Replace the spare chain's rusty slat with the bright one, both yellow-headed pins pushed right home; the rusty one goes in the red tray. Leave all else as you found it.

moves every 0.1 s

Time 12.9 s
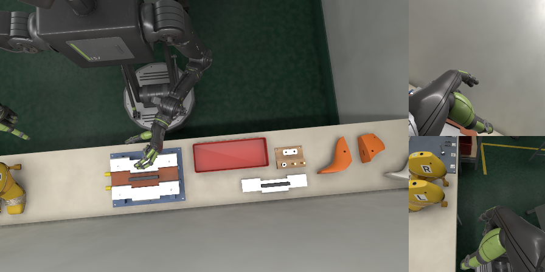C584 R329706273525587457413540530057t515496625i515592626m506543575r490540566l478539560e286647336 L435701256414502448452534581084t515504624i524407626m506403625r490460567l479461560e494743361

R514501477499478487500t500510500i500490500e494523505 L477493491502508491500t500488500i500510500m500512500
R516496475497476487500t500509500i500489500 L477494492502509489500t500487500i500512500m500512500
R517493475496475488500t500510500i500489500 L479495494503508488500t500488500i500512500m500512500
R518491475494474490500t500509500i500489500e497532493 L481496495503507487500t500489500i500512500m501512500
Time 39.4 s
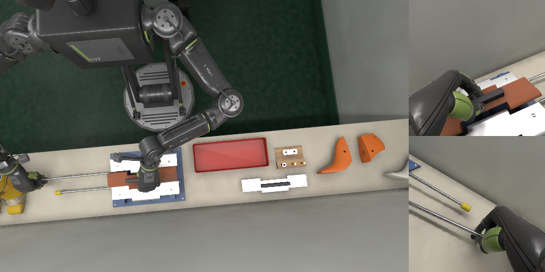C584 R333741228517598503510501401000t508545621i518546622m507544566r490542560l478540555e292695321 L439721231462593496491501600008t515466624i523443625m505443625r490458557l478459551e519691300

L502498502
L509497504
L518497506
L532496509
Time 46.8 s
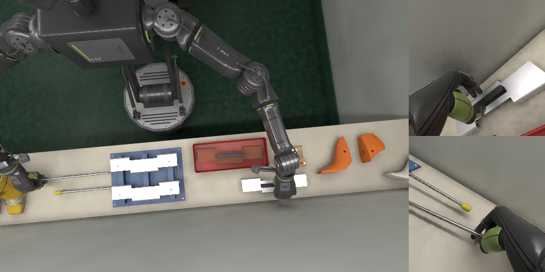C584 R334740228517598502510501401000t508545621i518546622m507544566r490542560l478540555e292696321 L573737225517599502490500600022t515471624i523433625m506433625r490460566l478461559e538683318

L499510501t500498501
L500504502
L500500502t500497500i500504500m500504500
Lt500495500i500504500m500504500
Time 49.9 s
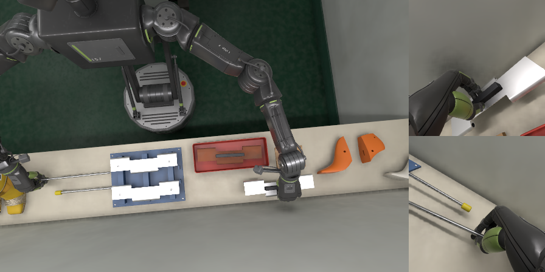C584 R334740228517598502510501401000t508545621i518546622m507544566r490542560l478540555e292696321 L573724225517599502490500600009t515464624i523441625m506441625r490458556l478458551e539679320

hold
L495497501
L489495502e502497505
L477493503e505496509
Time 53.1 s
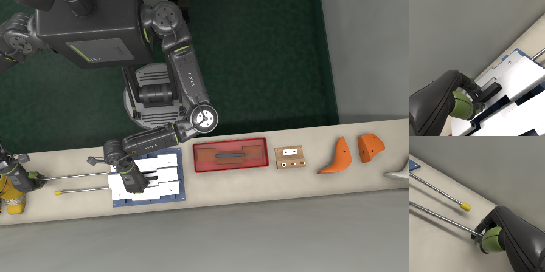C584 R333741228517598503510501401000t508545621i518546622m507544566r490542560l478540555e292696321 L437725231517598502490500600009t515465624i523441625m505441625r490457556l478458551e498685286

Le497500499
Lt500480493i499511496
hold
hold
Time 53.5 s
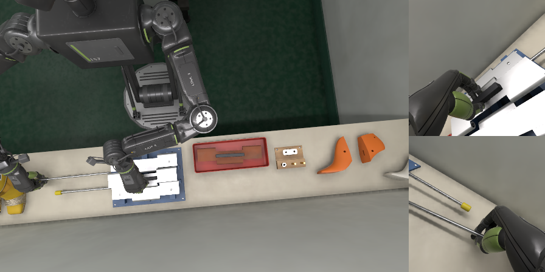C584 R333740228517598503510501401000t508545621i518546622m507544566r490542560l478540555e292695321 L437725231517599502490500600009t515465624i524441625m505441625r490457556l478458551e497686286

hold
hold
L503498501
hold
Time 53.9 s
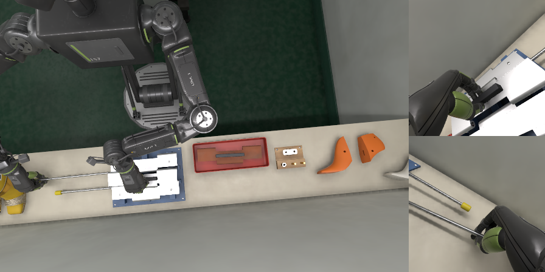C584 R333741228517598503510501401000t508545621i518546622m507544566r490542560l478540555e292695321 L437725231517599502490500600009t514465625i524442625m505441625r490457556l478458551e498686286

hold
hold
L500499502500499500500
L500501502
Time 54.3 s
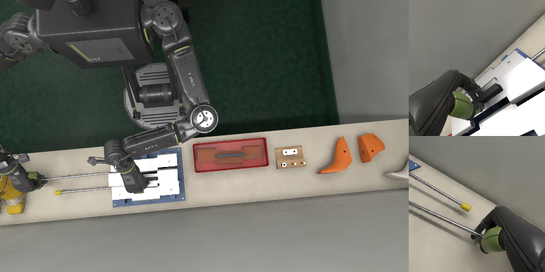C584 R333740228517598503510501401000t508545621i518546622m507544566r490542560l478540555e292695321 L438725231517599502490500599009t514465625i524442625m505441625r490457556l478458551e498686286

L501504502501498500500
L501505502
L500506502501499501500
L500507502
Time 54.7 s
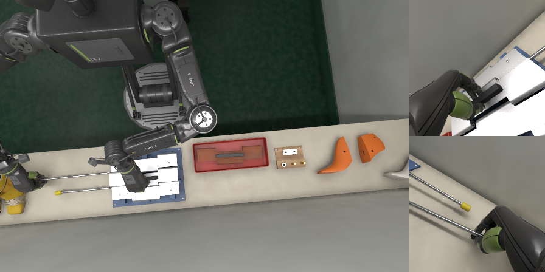C584 R333741228517598503510501401000t508545621i518546622m507544566r490542560l478540555e292695321 L437728231517599503488499599009t514465625i524442625m505441625r490457556l478458551e497687286

L501507502
L501506502t502479492
L501503501
L501502501t502484494i498507497m500508496
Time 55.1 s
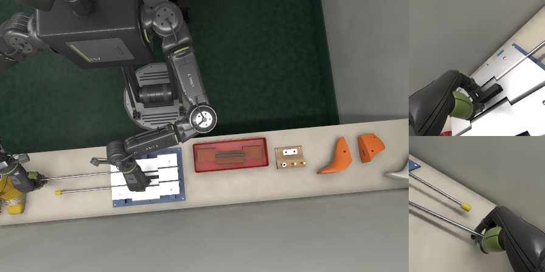C584 R333740228517598503510501401000t508545621i518546622m507544566r490542560l478540555e292695321 L437731231516599504488498599009t514465625i524442625m505441625r490457556l478458551e497689287

Lt500495499i499502499m500503499
L501500502t500501500i500499500m500499500
Lt500503500i501497500m500497500
Lt500505500i501495500m500495500
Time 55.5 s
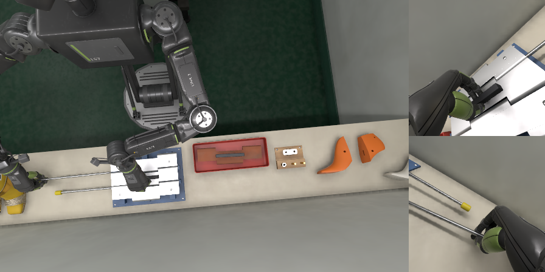C584 R333740228517598502510501401000t508545621i518546622m507544566r490542560l478540555e292695321 L437732231516599503488499599013t514467625i524440625m506440625r490457556l478458551e497689287

Lt500509499i500491500m500491500r500502503l500501504
Lt500506499i500494500m500494500r500503504l500501503
Lt501503500r500501505l501502506
Lr500500503l500501503
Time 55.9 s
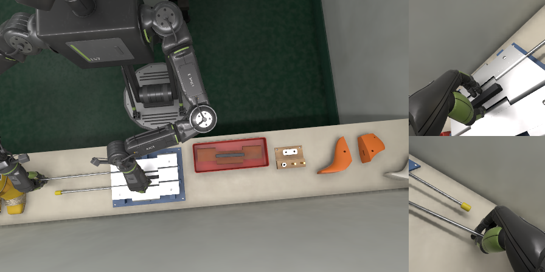C584 R333741228517598503510501401000t508545621i518546622m507544566r490542560l478540555e292695321 L437732231516599504488498599027t514474624i524432625m506432625r490459560l478460555e497690287

Lr500500502l500500503
Lr500500502l500500502
Lr500500502
Lr500500502
L501497501t500501500i500499500m501499500r500500502l501500501
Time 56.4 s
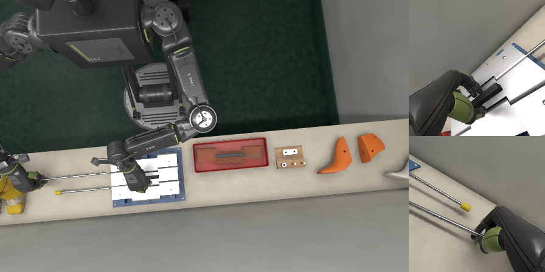C584 R333740228517598503510501401000t508545621i518546622m507544566r490542560l478540555e292695321 L437732231516599504488498599027t515474625i524432625m506432625r490459564l478461558e497690287

L501492501r500500502l501500501
L499486501
L493481502499503501500
L484479503498506501500r500501501e492488494
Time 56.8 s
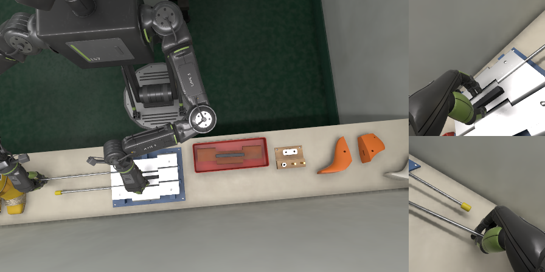C584 R333740228517598503510501401000t508545621i518546622m507544566r490542560l478540555e292695321 L435726232516599502491499600029t515475625i524431625m507431625r490459565l479461559e497688286

L472482503497509502500
L461486503496512503500
L455490503496514504500
L453493504496516505500
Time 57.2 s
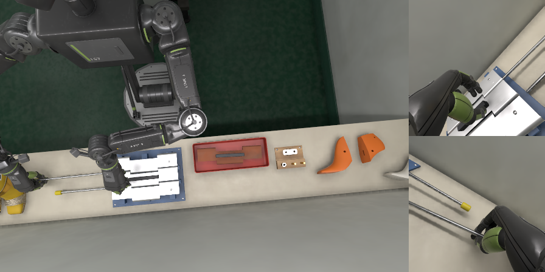C584 R333741228517598503510501401000t508545621i518546622m507544566r490542560l478540555e292695321 L418721232511599495509504600029t515475625i524431625m507431625r490460566l479461559e489685283

L453497505496516506500e479501496
L453500504495516506500
L454504503496515505500
L456508504497514505500
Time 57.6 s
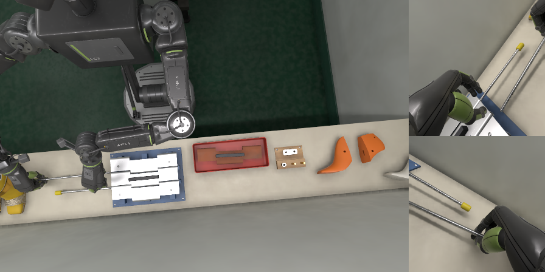C584 R333740228517598502510501401000t508545621i518546622m507544566r490542560l478540555e292695321 L397722233502599488531511594029t515475625i524431625m507431625r490460566l479461559e480686282

L457510504497514506500
L459513503497514506500e479507501
L463517502498511504500e478498499
L469520500498507503500t500499500i500499500e478499500
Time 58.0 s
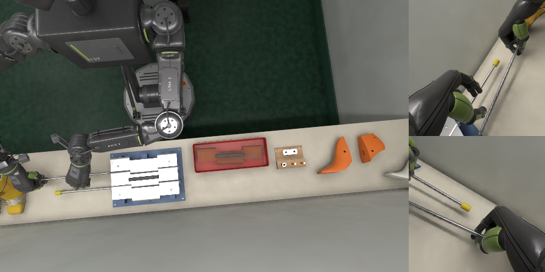C584 R333741228517598502510501401000t508545621i518546622m507544566r490542560l478540555e292695321 L379729233493599485547516587029t515475625i524431625m507431625r490460566l479461559e470689282

L477523499499504502500t500494499i499501500m500502500r500500499e479505502
L484524499t500499500r500499500
L492522499t500496499r500500499
L498519500t500496500i500504500m500505500r500500501
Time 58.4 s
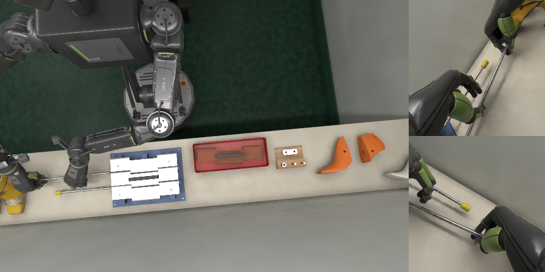C584 R333741228517598502510501401000t508545621i518546622m507544566r490542560l478540555e292696321 L372739232492599485548517586023t515471624i523432625m507433625r490460566l479461559e463692283

L501516501t500496500i501509500
L501513502i501504500m500505500
L501507501t500497500i500504500m500505500
Lt500498500i499500500m500501500r500500499
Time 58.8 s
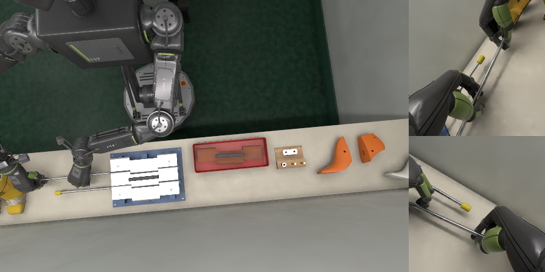C584 R333740228517598502510501401000t508545621i518546622m507544566r490542560l478540555e292695321 L372744232491598485548517586013t515467624i524439625m507440625r490460567l479461559e463695284

L501499501t500494499i499503500m499502499r500500497l500500498
Lt500499500i500501500m500501500r500500499l500501500
Lt500496498i500502499m500504499r500500499l500500499
Lt500501500i501500500m501500500r500500501l500500501
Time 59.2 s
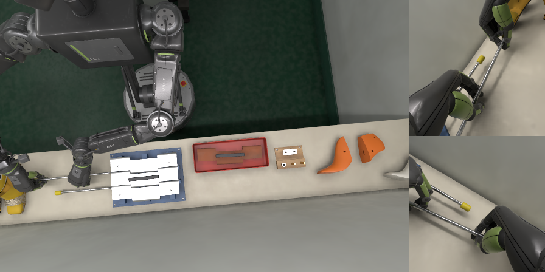C584 R333740228517598502510501401000t508545621i518546622m507544566r490542560l478540555e292695321 L372744232491598485548517586007t515463623i523441625m506442625r490460565l478461558e463695284

L501497501498500500500t500496499i500502500m500501499r500499499l500500499
R502499501 L502496501496500500500t500496500r500500497l501500497
R502500501 L502494501494500500500t500496499r500500497l501499497
R503500501 L502492500492500499500t500503501i500499500m500499501r500500502l500500502
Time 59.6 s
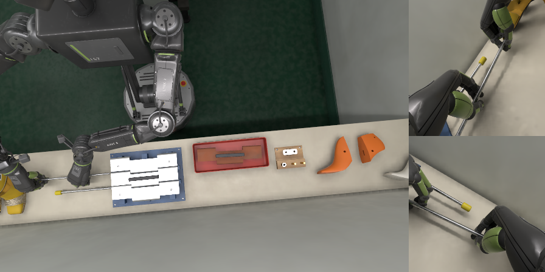C584 R334741228517598502510501401000t508545621i518546622m507544566r490542560l478540555e292696321 L373743232492597478548523584004t516461623i524442625m506442624r490460562l479460556e464696284

R502501501l501500499 L502491500491500499500t500499499i500502499m500501500r500500501l500500502
R502501500 L503491500491500499500r500499498l500500499
L503493501493500500500i500502500r500500497
R502499501 L502495501495500500500t500499500r500500497
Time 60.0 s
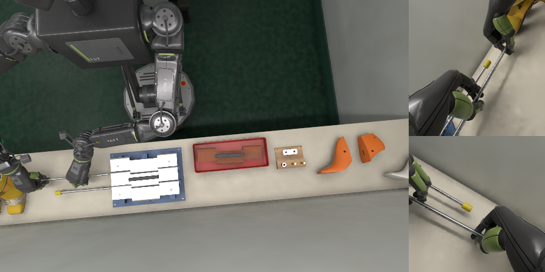C584 R334742228518598503510501401000t508546621i518546622m507544567r490542560l479540554e293696321 L373740231493594467549532581003t516461622i524443625m506443624r490460562l479460556e465696284

Lr500499497l501499498
Lt499499500m500501500r500499498
Ri499505502 Lt499498500r500499498l500499498
hold
Lt500500501m500500501
L501499501r500500501l500501501
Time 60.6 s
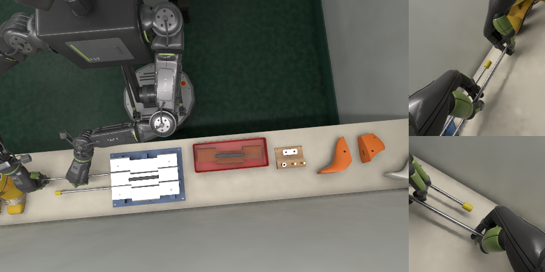C584 R334742228518598503510501401000t508546621i518546622m507544567r490542560l479540554e293697321 L374740231493594466549533581003t516462624i524443625m506443625r490459559l478459553e465696284

R502499501 L502500501t500501500r500500502l501501502
R503500501 L503501501r500500503l501501503
R503500501 L503501501
R503499501 L503501501r500501502l500500502
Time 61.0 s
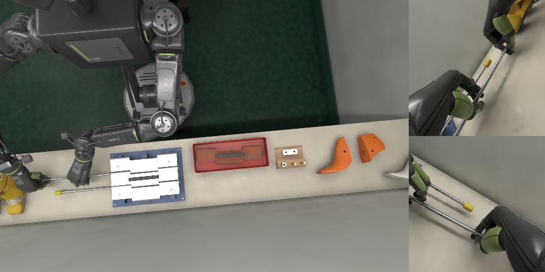C584 R335742228517598502510501401000t508546621i518546622m507544567r490542560l479540554e293697321 L374740231493594466549533581004t516463624i524443625m506443625r490459562l479460556e465697285

R503499501 Lr500501502
R502499501 Ll500500501
hold
Ll500500501
Lr499500501
hold
L502499501r500500501
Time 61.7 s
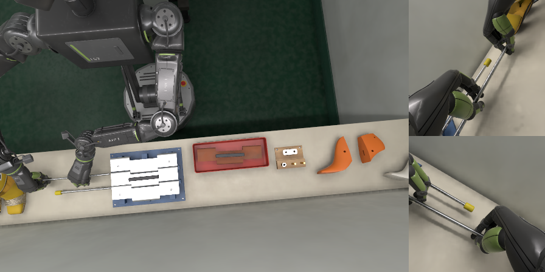C584 R335743228517598503510501401000t508546621i518546622m507544567r490542560l479540554e293697321 L374741231493594466549533581005t516463624i524443625m506443625r490460564l478460558e466697285

R502499501
R503499501 L503498501e500496498
R504498501 L504498501
R505498502 L505498501
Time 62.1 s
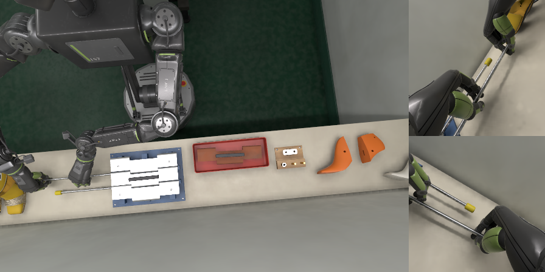C584 R336743228518598502510501401000t508546621i518546622m507544567r490542560l479540554e293698320 L375741231493594466549533581005t516463624i524443625m506443625r490460565l479460558e467696284

R507498502 L506499501
R508499502 L508499501
R507498501 L508499502
R506498501 L507498502
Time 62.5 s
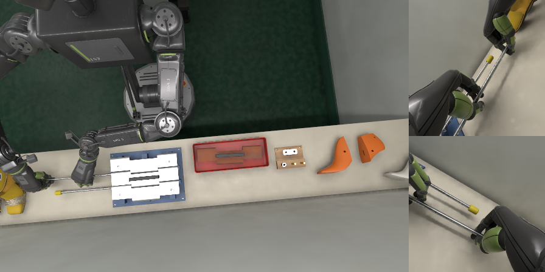C584 R339743228517598503510501401000t508546621i518546622m507544567r490542560l479540554e294699320 L378741231493594466549533581005t516463624i524443625m506443625r490460565l479460558e469696284

R505498502499500500500 L505498501
L503499501t499500500
hold
R501498501 Lt499503500i500498500m500498500r500500502l500500501
Lt499503501
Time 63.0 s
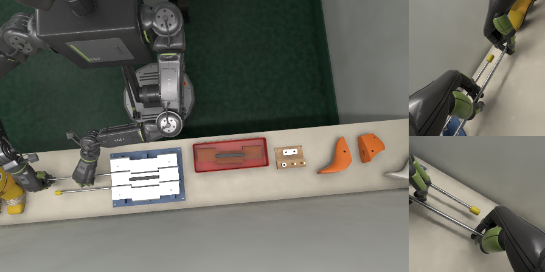C584 R340743228517598502510500401000t508546621i518546622m507544567r490542560l479540554e294699320 L379741231493594466549533581006t515464624i524443625m506443625r490460565l478460558e470696284

Rt510499501i499504502 Lr500500501
Rt510500500i499503501m500500499r500500499 L501500501m500499500l501501501
Rt511501500i500502501m500500498r500501498l500501499 L500502501
Rm500500497l500501498 L497503501502500502500
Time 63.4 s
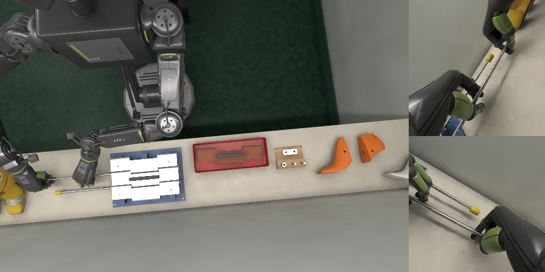C584 R340743228517598502510500401000t509546621i518545622m507544566r490542559l479541553e294699320 L379742231493594467549533581010t514466625i524441625m506441625r490460566l479461560e470697284

Rt510500501i499504502r500501498 L492502500505501504500
Rt509498502i499505502m499500500 L486501498509502506500
Rm500500501r500499501l500499501 L480500497513502509500
Rm500500502 L477499497514502510500
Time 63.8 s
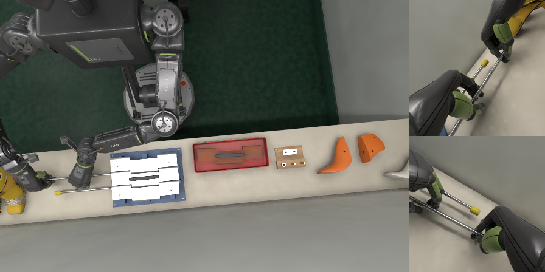C584 R340743228518598502510500401000t508546621i518546622m506544565r490542558l478541553e294699320 L371743230482597482548525584010t514466625i524441625m506441625r490460566l479461560e466697285

L478498497513503510500e481495500
Rr500500501l501500501 L481496497510503509500e484494500
Rt510499501i499503501 L487494498508501507500
Rt510500501i499502501 L493494500
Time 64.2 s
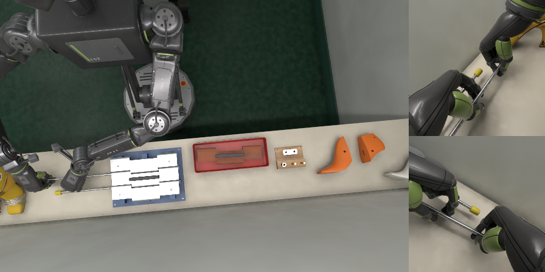C584 R340743228517598502510500401000t508546621i518546622m506544566r490542559l479540554e294699320 L363742229471596497548517586010t515467625i524441625m506441625r490460566l479461560e460695285

Rt508500501i500501501r500500499l500500499 L499493500501500501500t501499499
Rt503500500i500501500l500500499 L501494501
Rt500499500r500500499l499500500 L502496501t500498499
Rt500496500i499504500r500500501l500500501
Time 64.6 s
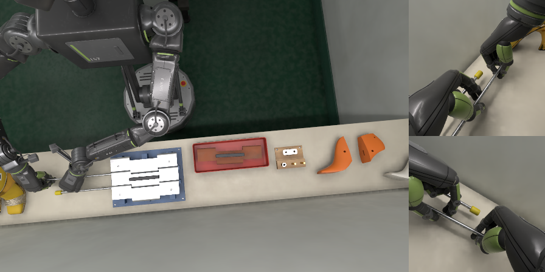C584 R340743228517598502510500401000t507546621i518545622m506544566r490542558l478540553e294699320 L363740229471596497548517586010t516466624i524441625m506441625r490460566l479461560e459694284

Rt501494501i499506501r500500501
Rt505488503i498513503m500500502r500500502l501499502
R500496501t506488504i497518504m500500503r500500503l501499504 Lt499497500
R500489501t507491503i498515503r500501503
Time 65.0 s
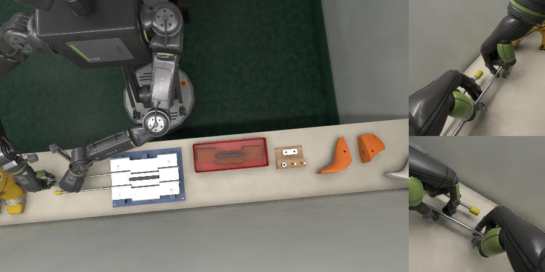C584 R340742228518598502510500401002t511535624i516560625m506544569r490542561l479539556e294699320 L363740229471596497548517586010t515466624i524441625m506441625r490460566l479461560e459694284

R498481501i499506501m500500502r500500502l500500504
R493479502i500500501m500500502r500500502l500500502 Li500501500
R488481503500500501500t501499500i500498500m500500502
R482486505t501499500m500500502r500500502 Li500501500
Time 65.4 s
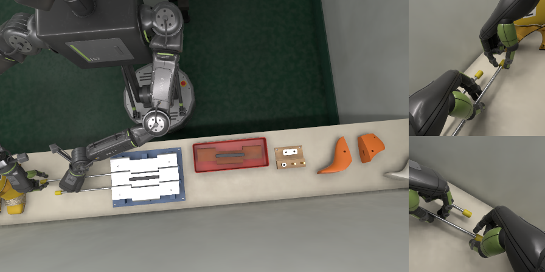C584 R335734228517599502510500401005t514533624i516562626m506544571r490542564l478539559e292694320 L363740229471596497548517586010t515466625i524440625m506441625r490460566l479461560e459694284

R478490506500500502500m500500502r500499501
R476493506m500500502r500499501l500500501 Li500502500
R477495505500500502500m500500502r500499501
R484503504
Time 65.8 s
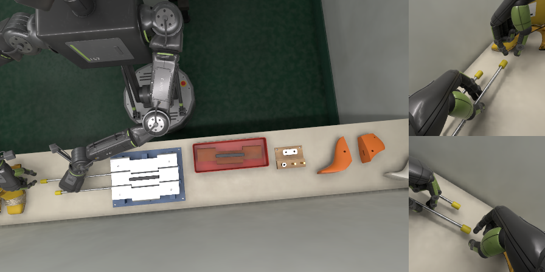C584 R325732230514599502510500401006t515532624i516562625m506544573r490541565l478539560e288688324 L363740229471596497548518586010t515466625i524440626m506441625r490460566l479461560e459694284

R493509503r500499501 Lt499497499
R498512502m500499501
R500510501 Li500502499
R501505502
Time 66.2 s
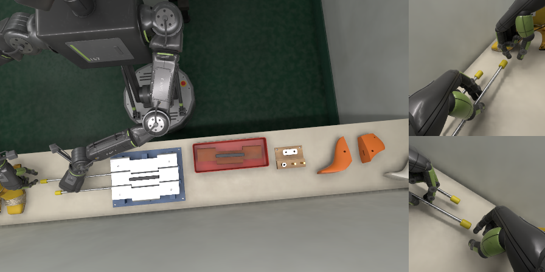C584 R324737231514599502510501401005t515532624i516562625m507543574r490540566l478539560e288688326 L363740229471596497548518586010t515466625i524441626m506441625r490460566l479461560e459694284

hold
hold
Li499502499
R502499499 Lt499497498
R504500498 Li499503499
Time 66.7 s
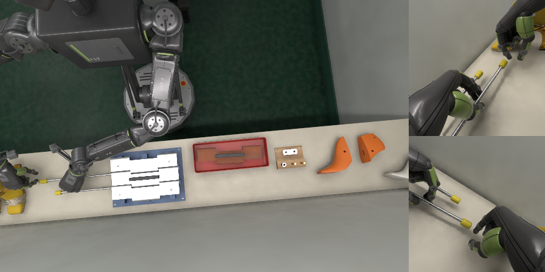C584 R324737231514599502510500401005t515532624i516562625m507543574r490540566l478539560e288689326 L363740229471596497548518586010t515465624i523441625m506441625r490460566l479461560e459694284

R506500498
R508500498499500501500
R510499500 Lt499497500i500502500
R512499502 L503498502
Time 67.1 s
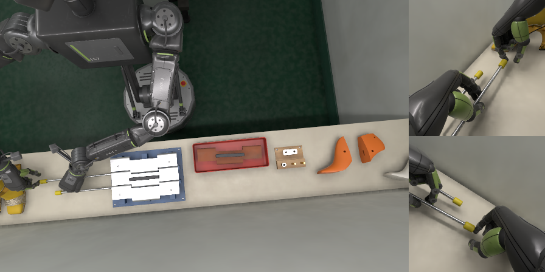C584 R327738229513599501510500401005t515532624i515562625m507543574r490540566l478539560e289691324 L363740229471596497548518586009t515465624i523441625m506441625r490460566l479461560e459694284

R514498503500500499500 L508498503
R518497505 L512498503i500502500
R523497506500499498500 L515498504t499498500
R526497506 L517497504
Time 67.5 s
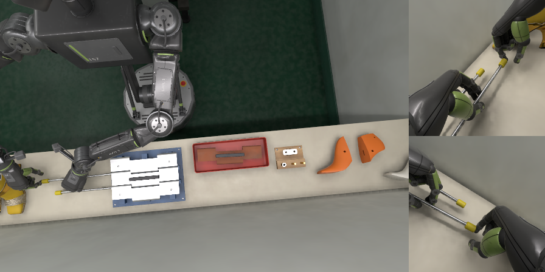C584 R330738230514599501509500400006t515532624i515564626m507543574r490540566l478539560e290692324 L366740230471596497548518586009t515465624i524441626m506441625r490460566l479461560e464695284

R527496506500499497500i500497499 L518497504i500502499
R526496506 L517497504t500504500i501497499m500495501
R525498506500498497500i501496499 L516499504t500510499i501490498m500490500
R524498505500498496500 L515500504t500512499i501489499
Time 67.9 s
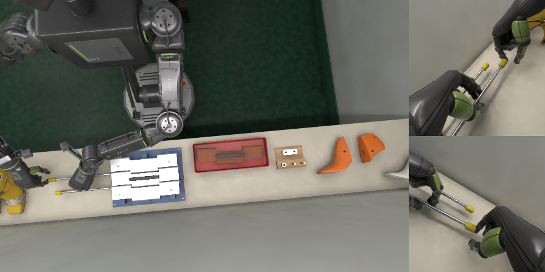C584 R337737232515599501508500400006t515532624i515563626m507543574r490540566l478539560e291693322 L373740231471596497548518586016t515468624i524438625m507437626r490460566l479461560e471696284

R524498504500498496500 L515500503t500508500i500492500
R524498504501498496500i501496499 L515500502t500503500i499498501
R524498504501498496500 L514499502
R524498504500498496500i501496499 L513496502e509496499
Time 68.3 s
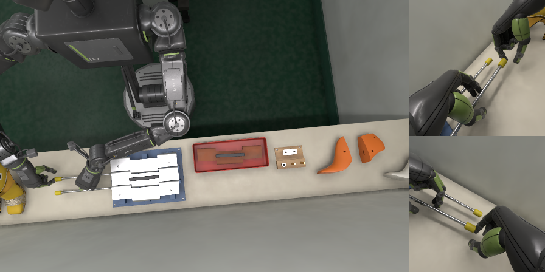C584 R344737232519598502509500400006t515532624i515563625m507543574r490540566l478539560e292696321 L379740232471596497548518586030t515476624i524431625m507431625r490460566l479461560e477697285

R523499504500499496500 L511488502t500499500e507491497
R523499504500499496500 L510481503
R525498505500498495500i501496500 L516476505
R529498505500498495500 L525474508
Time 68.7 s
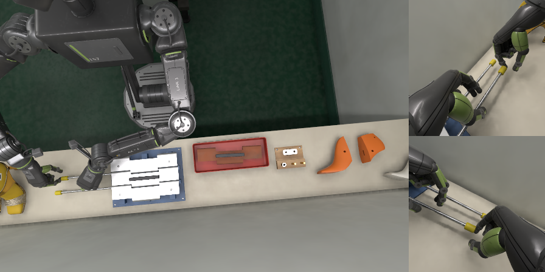C584 R350737233523597502509500400005t515532624i515562625m507543574r490540566l478539560e294698320 L383734233471596497548518586029t515475624i523431625m507431625r490460566l479461560e482693284

R533498505500498494500 L535472511
R536498505500498493500 L542472514
R537498506501498493500 L546473515500499501500t501496500i500502500m500502500r500500499l500500499e541485509
R538499506501498493500i501497499 L545476516500497501500t500498500i500503500r499500500l500499500
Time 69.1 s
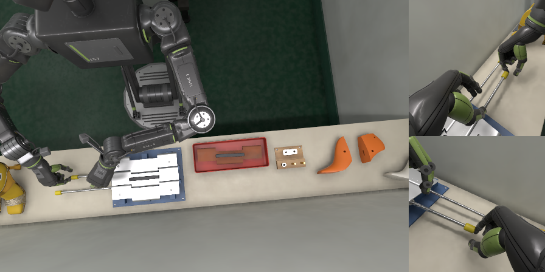C584 R361737234530595503509500400005t515532624i515561626m507543574r490540566l478539560e297703317 L400722238470595496547518586028t515474624i523431625m507431625r490460566l479461560e499688287

R540499506500499493500 L544479515498493502500t500497500i500502500
R543499507500499492500 L542484513497489503500t500501500i501500500m500499500
R544498507501498492500 L541487513497487504500t500497500i500502500m500502500r500500499l500500499
R544498507501498492500e521520490 L541487512496486505500t500501500i501500500m500499500r501500500l500501500
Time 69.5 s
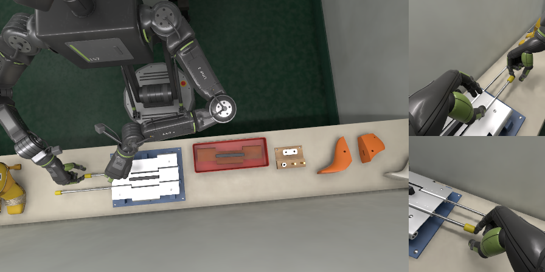C584 R375737236538592503508500400005t515532624i515561625m507543574r490540566l478539560e303709313 L417715243467594488533524591024t515472624i524433625m507433625r490460566l479460560e515687295

R544498506500498492500 L538488511496487505500t500497500i499502500m500502500r501500499
R543499507500498493500i501498499 L533489510497489504500t500501500i500499500m500500501r500500501
R537498506500498495500 L521493507498493502500m500501500e512497510
R531498506 L510497503499497500500i500499500
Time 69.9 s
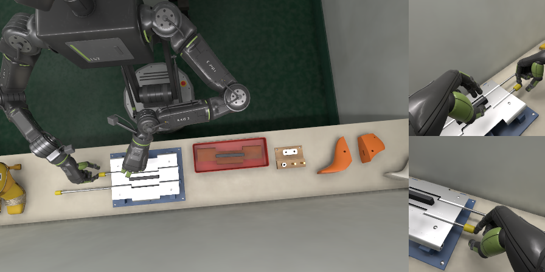C584 R389738237545589504509500400005t515532624i515561625m507543574r490540566l478539560e311716310 L430711247465591478517530594023t515472624i524434625m506434626r490460566l479461560e525688304

R525497505i500499499 L504499501500499500500
R521497504500498498500i500499500
R516497504 L501499502
hold
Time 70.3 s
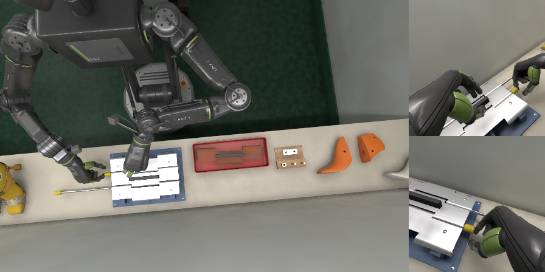C584 R394738237545589504508500400005t515532624i515561625m507543574r490540566l478539560e314717308 L431711246465591477516530594024t515472624i524434625m506434625r490460566l479461560e525688304

hold
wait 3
Ri500499500
L503499501
hold
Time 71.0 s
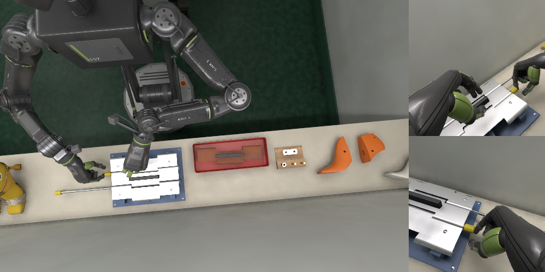C584 R394738237545589504508500400005t515532624i515561625m507543574r490540566l478539560e314717308 L431711247465591477516530594024t515472624i524434625m506434625r490460566l479461560e525687304

hold
hold
R502497502i501500500
R492496501
R481493500499499501500
